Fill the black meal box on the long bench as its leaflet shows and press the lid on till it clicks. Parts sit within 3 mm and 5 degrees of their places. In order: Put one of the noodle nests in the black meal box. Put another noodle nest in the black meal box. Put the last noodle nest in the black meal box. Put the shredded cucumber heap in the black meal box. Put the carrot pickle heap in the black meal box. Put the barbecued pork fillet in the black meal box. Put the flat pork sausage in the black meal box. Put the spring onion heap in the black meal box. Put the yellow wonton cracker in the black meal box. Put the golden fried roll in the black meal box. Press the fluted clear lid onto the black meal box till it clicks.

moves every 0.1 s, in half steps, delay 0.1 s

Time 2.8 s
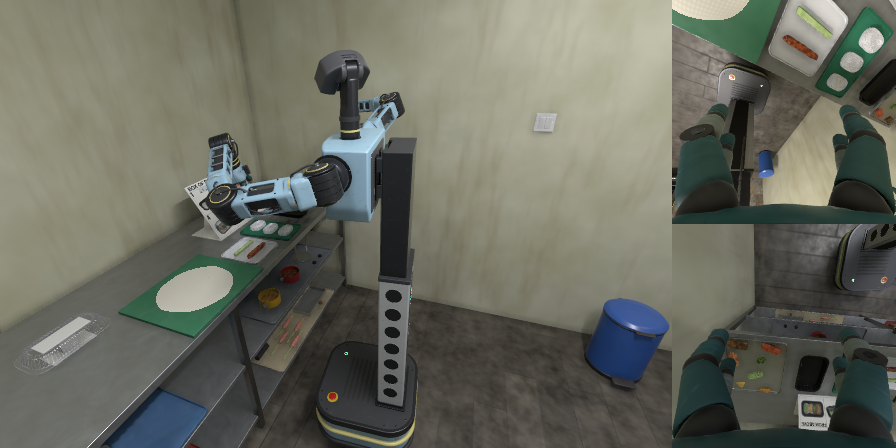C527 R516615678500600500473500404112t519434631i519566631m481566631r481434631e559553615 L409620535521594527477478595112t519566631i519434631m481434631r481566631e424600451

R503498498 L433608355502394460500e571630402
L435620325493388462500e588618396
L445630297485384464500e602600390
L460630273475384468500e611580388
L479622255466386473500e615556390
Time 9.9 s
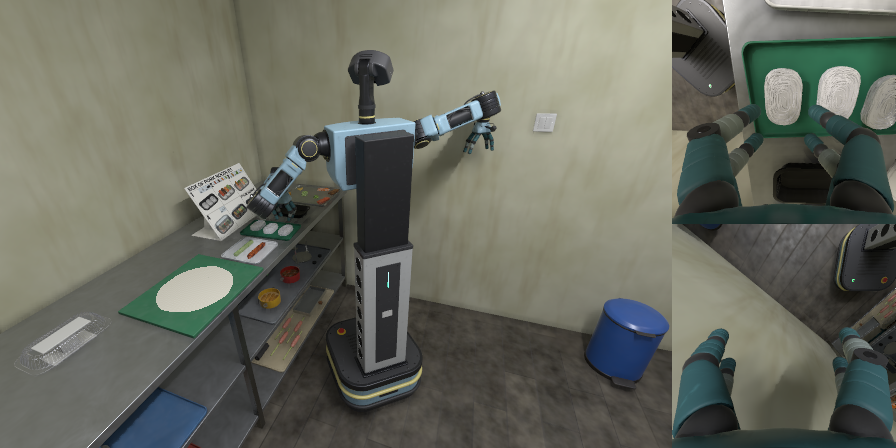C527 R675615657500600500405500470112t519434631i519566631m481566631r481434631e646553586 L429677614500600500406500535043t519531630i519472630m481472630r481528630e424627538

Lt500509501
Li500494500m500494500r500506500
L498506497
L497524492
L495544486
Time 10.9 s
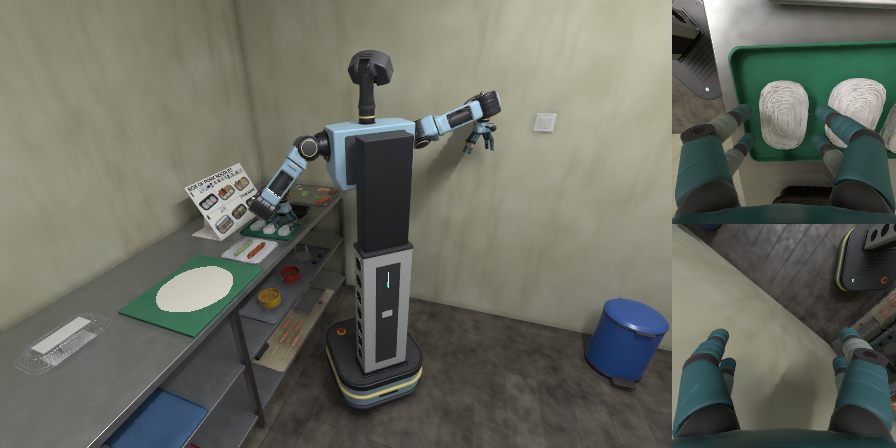C527 R675615657500600500405500470112t519434631i519566631m481566631r481434631e646553586 L428689612500600500406500535064t519540631i519460631m481460631r481540631e425628536

L500514497
hold
Lt500492500i500508500m500508500r500492500
L499500498t500498500i500503500m500503500r500497500
Lt500499500i500501500m500501500r500499500
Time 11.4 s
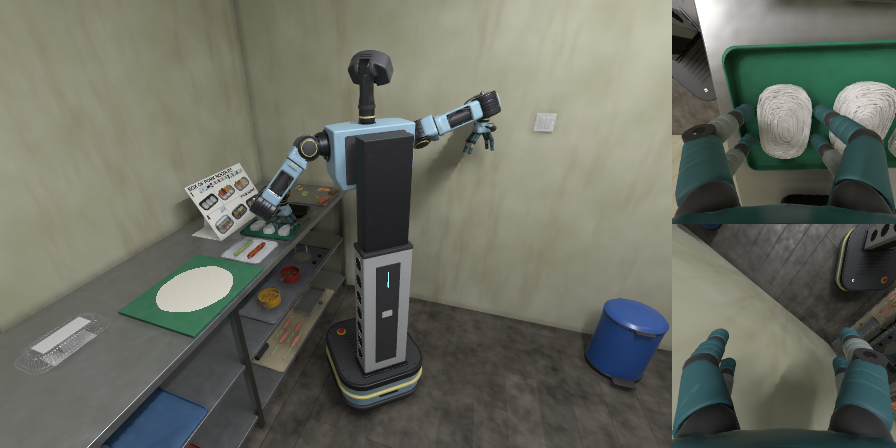C527 R675615657500600500405500470112t519434631i519566631m481566631r481434631e646553586 L428692612500600500406500535056t519536631i519463631m481463631r481537631e426629536

Lt500495500i500505500m500505500r500495500
Lt500495500i500505500m500505500r500495500
Lt500499500
Lt500497499i500505499m500505499r500495499
Lt500492499i500512498m500512498r500489498
Lt500488498i500518497m500518497r500482497
Li500517497m500517497r500483497
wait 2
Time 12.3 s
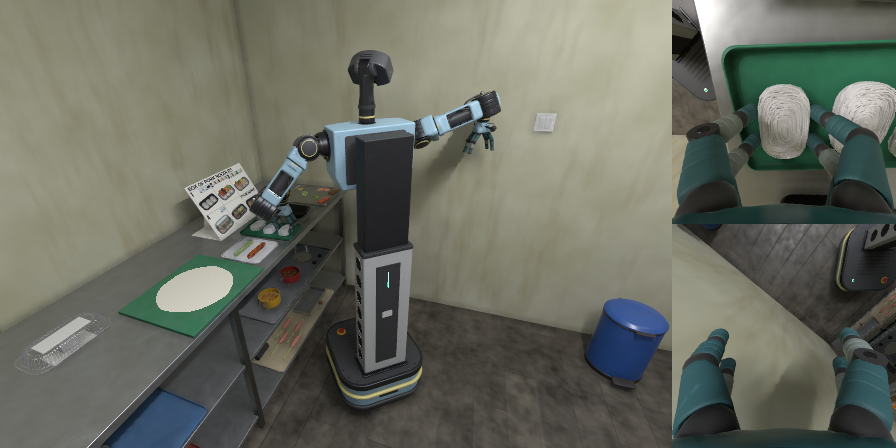C527 R675615657500600500405500470112t519434631i519566631m481566631r481434631e646553586 L428692612500600500406500535049t519533631i519467631m481467631r481533631e426629536

L499472498
L501444504499500498500e492496503
L504418528498500494500
L510410555496500488500e480500566
L517422590495500484500e477498607
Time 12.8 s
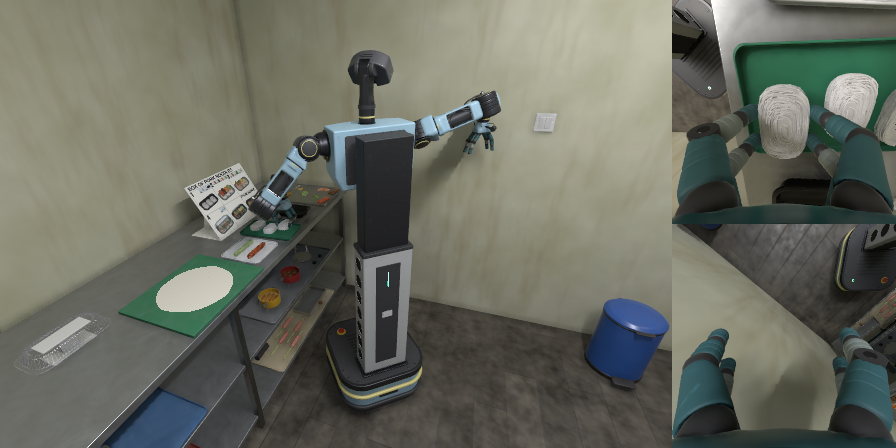C527 R675615656500600500405500470112t519434631i519566631m481566631r481434631e646553586 L429681616503600499406503535049t519532631i519467631m481467631r481532631e424628540

L523444617493502485500e479494633
L525468633493502485500e496496648
L525482640495502484500e507488652
L528492643495502484500e524484651
L528500640496500485500
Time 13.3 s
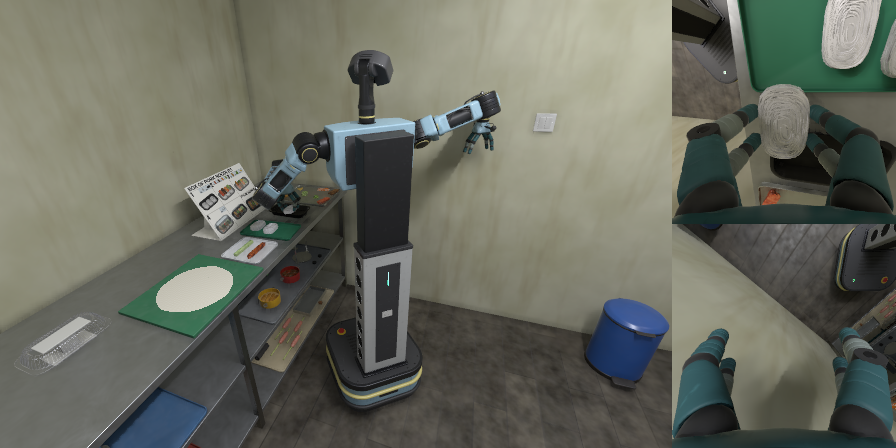C527 R675615657500600500405500470112t519434631i519566631m481566631r481434631e646553586 L434674642514599493408516535049t519532631i519467631m481467631r481532631e424627570

L526512632497500487500
L524522616497500487500
L518536588500500490500
L513542559499500493500
L506534531502500496500
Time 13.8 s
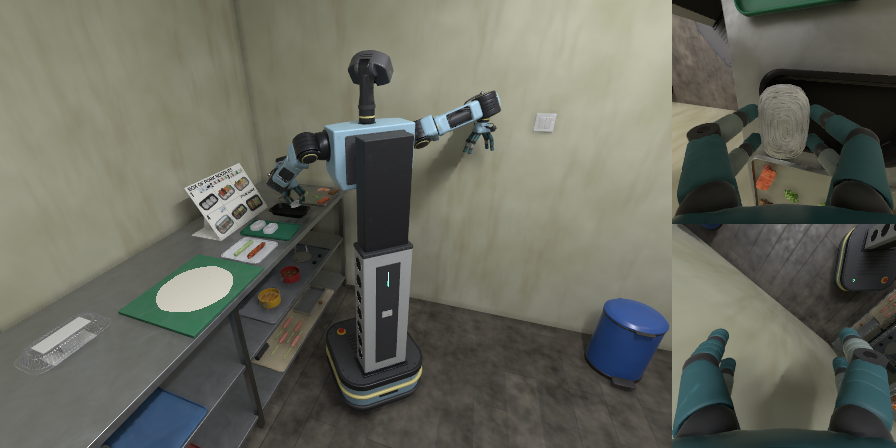C527 R675615657500600500405500470112t519434631i519566631m481566631r481434631e646553586 L439678663523597490410525535049t519532631i519467631m481467631r481532631e432622591

hold
hold
hold
hold
hold
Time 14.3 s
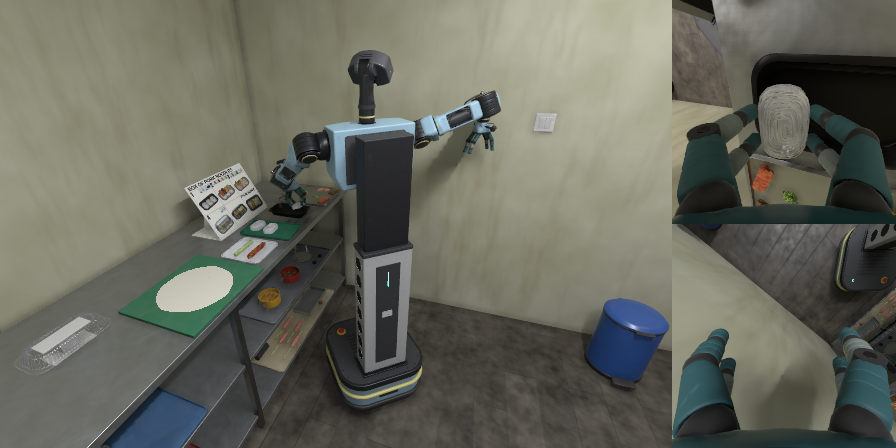C527 R675615657500600500405500470112t519434631i519566631m481566631r481434631e646553586 L439682666524597490410526535049t519532631i519467631m481467631r481532631e435620596

L497512492500502500500
L495526486500504500500
L495538486500504500500
L495542491500504500500
L498538494
L500530497t500493499i500512498m500512498r500488498
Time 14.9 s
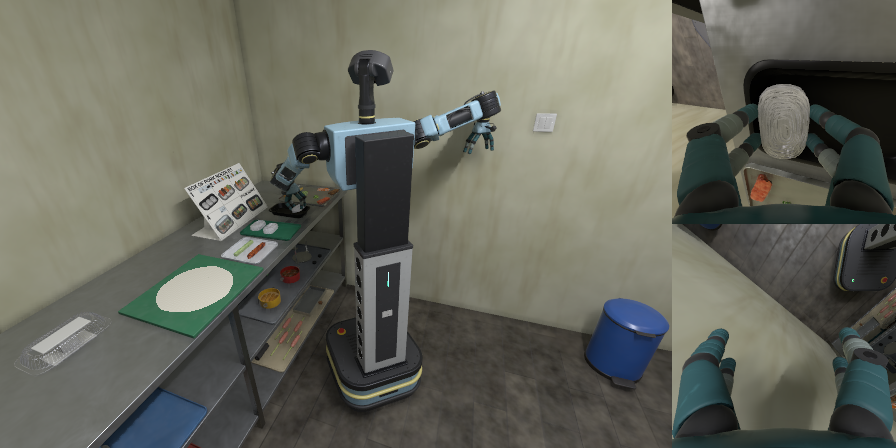C527 R675615657500600500405500470112t519434631i519566631m481566631r481434631e646553586 L439688665524596489411526537049t519532631i519467631m481467631r481532631e436621596

L500518497t500498500i500504500m500504500r500496500
Lt500501500i500499500m500499500r500501500
Lt500503500i500497500m500497500r500503500
Lt500504500i500496500m500496500r500505500
hold
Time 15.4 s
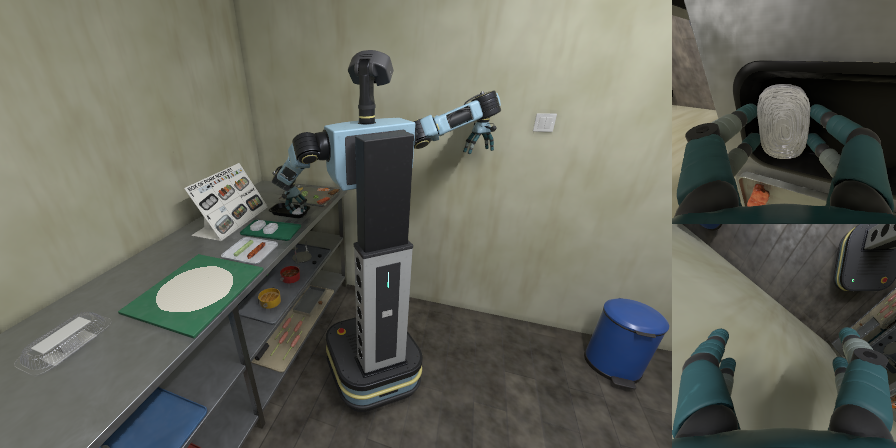C527 R675615657500600500405500470112t519434631i519566631m481566631r481434631e646553586 L439691665524597489411526538055t519535631i519464631m481464631r481535631e437621596

Lt500502500
hold
Lt500501500
L500498497
L502496496
L504494495
L504494495
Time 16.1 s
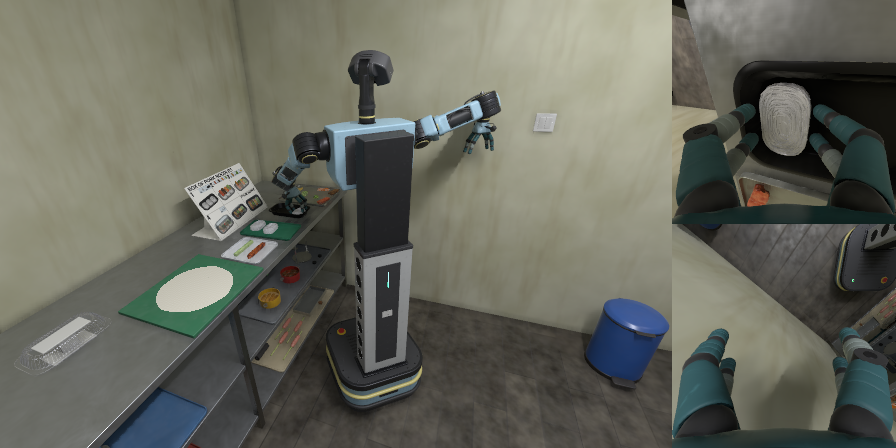C527 R675615657500600500405500470112t519434631i519566631m481566631r481434631e646553586 L439691665524597489411526538060t519538631i519462631m481462631r481538631e437622596

L504496495
L502498496
hold
hold
L500476497
L496450495501500502500
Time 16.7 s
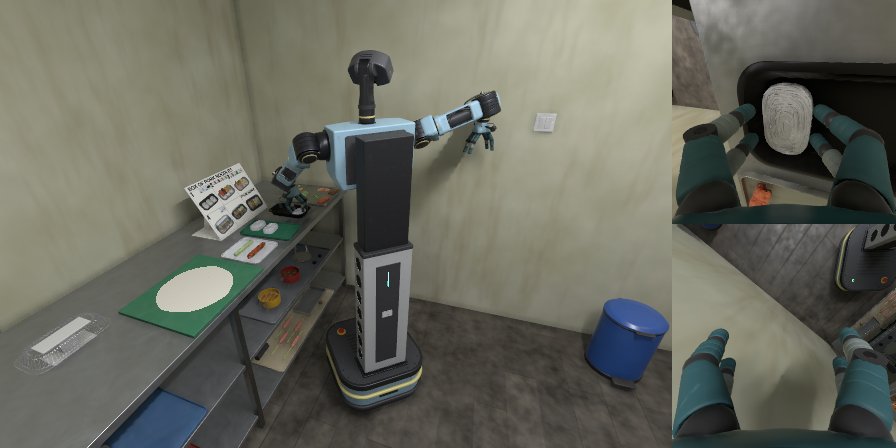C527 R675615657500600500405500470112t519434631i519566631m481566631r481434631e646553586 L440690664524597489411526537060t519538631i519462631m481462631r481538631e437622595

L478428482504500505500
L456420466503500508500t500502501i500497500m500497500r500502500
L428430447506498511500e446500441
L408450434504498512500t500502500e444498432
L395470424504498512500e445496423
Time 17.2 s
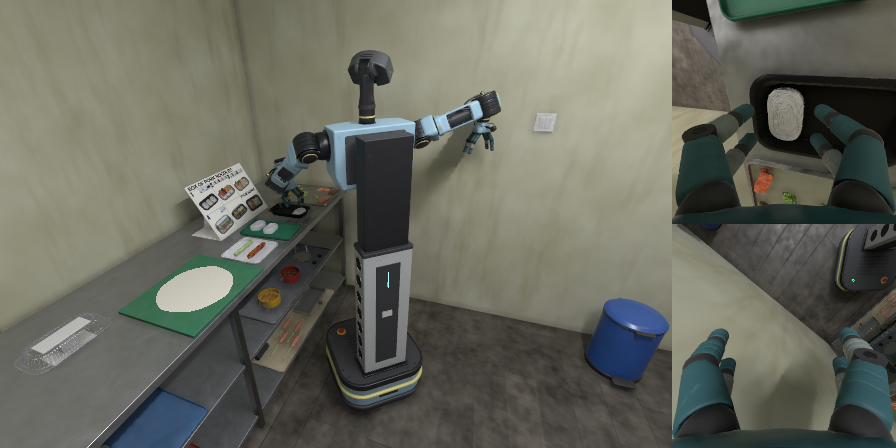C527 R675615657500600500405500470112t519434631i519566631m481566631r481434631e646553586 L434678660520598492410521538063t519540632i519460631m481460631r481539631e429622588

L390484421504500512500
L390494421505500514500
L390498421505500514500
L390502421505498514500
L391506422505500514500
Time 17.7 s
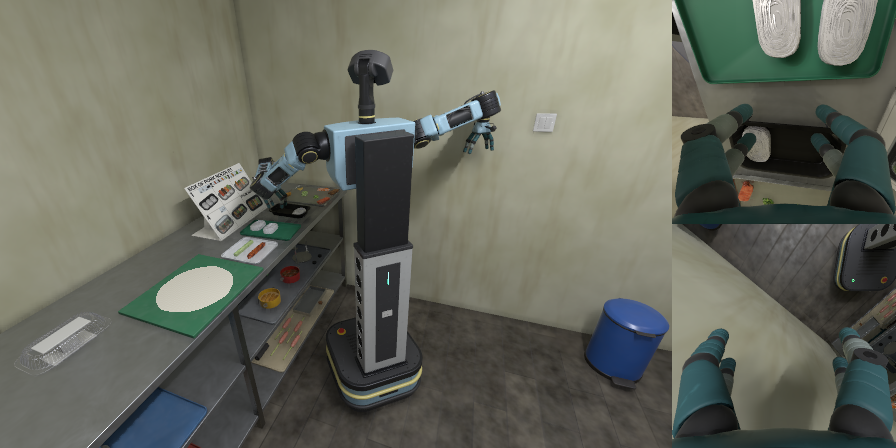C527 R675615657500600500405500470112t519434631i519566631m481566631r481434631e646553586 L410674643510599497408510538065t519541631i519459631m481459631r481540631e416619568

L399514429504500512500
L412522436504500512500
L433532450503498510500
L454536467502498509500
L475528481
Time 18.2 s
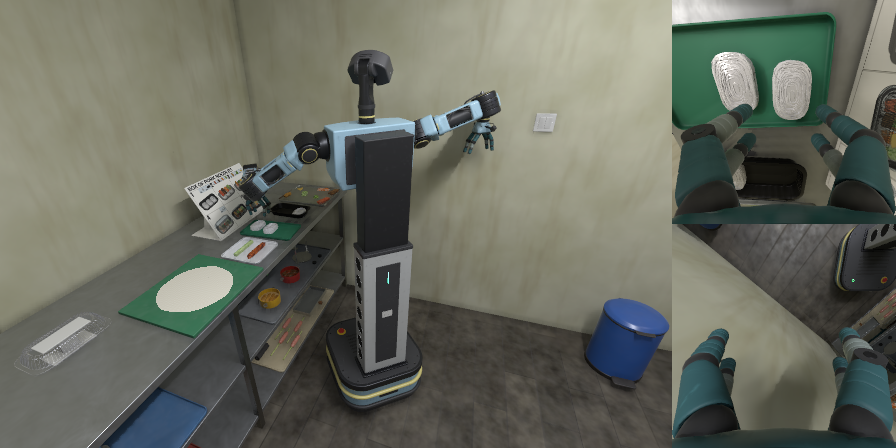C527 R675615657500600500405500470112t519434631i519566631m481566631r481434631e646553586 L391678631502600500407502537065t519541631i519459631m481459631r481540631e412616557

hold
L496506495501500502500
hold
hold
hold
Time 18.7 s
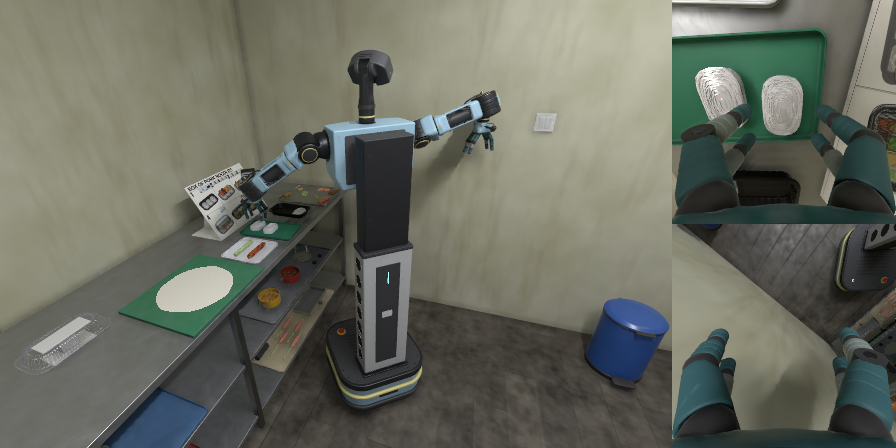C527 R675615657500600500405500470112t519434631i519566631m481566631r481434631e646553586 L389681629500600500407500537065t519541631i519459631m481459631r481540631e412616557

L502514496
L504530495
L504544495e514520505
L502548496
L500544497
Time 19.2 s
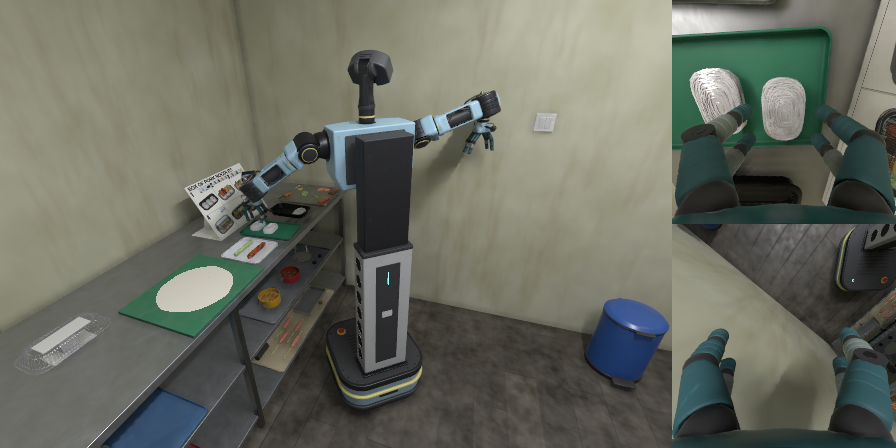C527 R675615657500600500405500470112t519434631i519566631m481566631r481434631e646553586 L389685629500600500407500537065t519541631i519459631m481459631r481540631e413617557

L500536497
L500522497501498502500
hold
hold
L499500498t500494500i500506500m500505500r500494500
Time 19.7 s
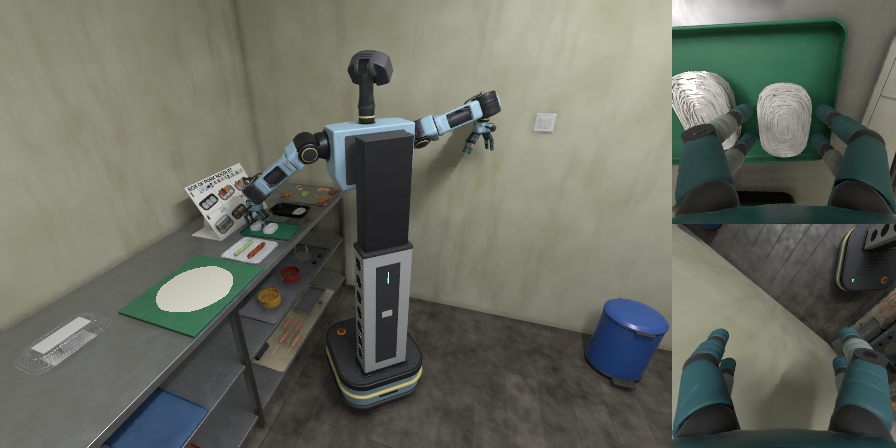C527 R675615657500600500405500470112t519434631i519566631m481566631r481434631e646553586 L390692628500600500407500536065t519541631i519459631m481459631r481540631e415620558

Lt500499500i500502500m500502500r500498500
Lt500495499i500508499m500508499r500492499
Lt500495500i500505500m500505500r500495500
Li500505500m500505500r500495500
Lt500498500
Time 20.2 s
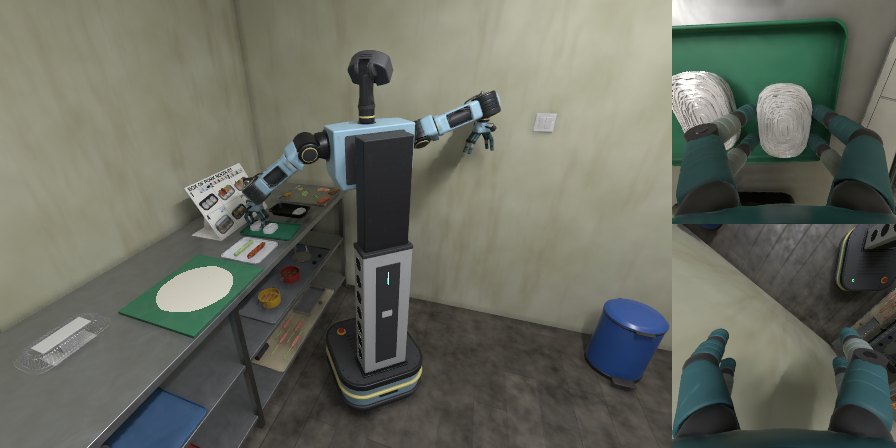C527 R675615657500600500405500470112t519434631i519566631m481566631r481434631e646553586 L390692629500600501407500536054t519535631i519465631m481464631r481535631e415620558

Lt500494500i500510499m500510499r500490499
Lt500490498i500517497m500517497r500484497
Lt500489498i500518496m500518496r500482496
hold
Lm500516497
hold
Li500515497
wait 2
L499480498
L499460498
L500434497
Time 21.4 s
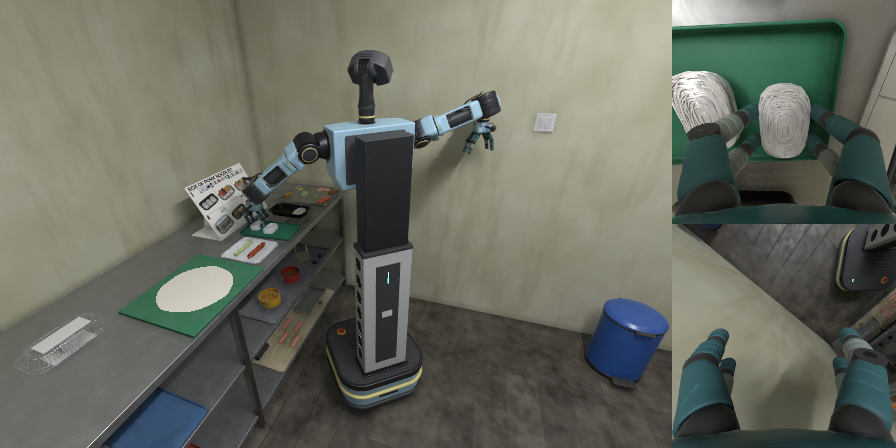C527 R675615657500600500405500470112t519434631i519566631m481566631r481434631e646553586 L389690629500600501407499536049t519533631i519468631m481467631r481532631e415619557

L500416497
L500408497
L499408498499500498500
L499420498
L499434498
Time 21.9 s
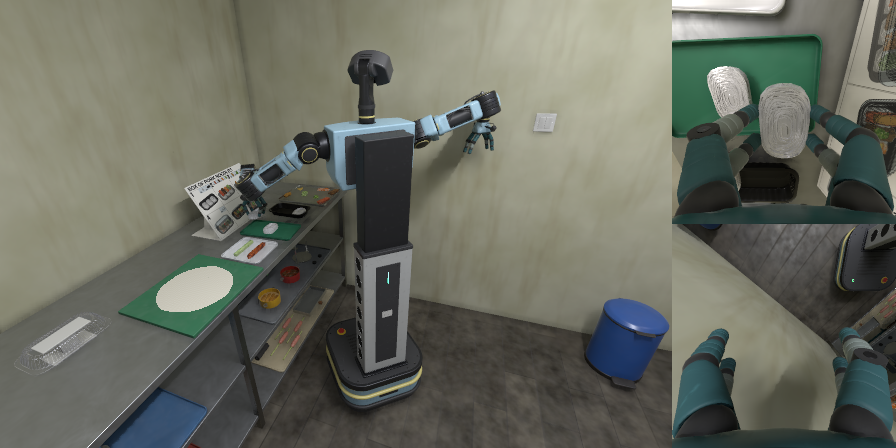C527 R675615657500600500405500470112t519434631i519566631m481566631r481434631e646553586 L390672629500600501407499536049t519533631i519468631m481467631r481532631e410613555

L499458498
L500478497
hold
hold
hold
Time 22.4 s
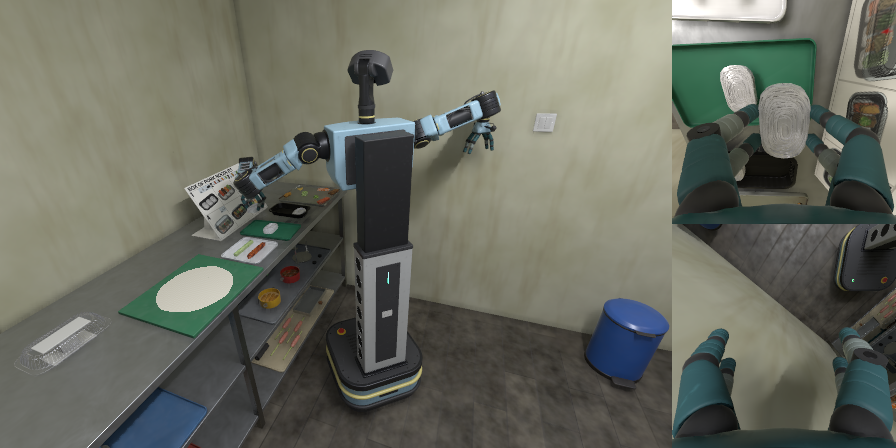C527 R675615657500600500405500470112t519434631i519566631m481566631r481434631e646553586 L389667628500600500407500536049t519533631i519468631m481467631r481532631e409611555

hold
B502498496
B509492486
B518484472
B527476458
B534469447
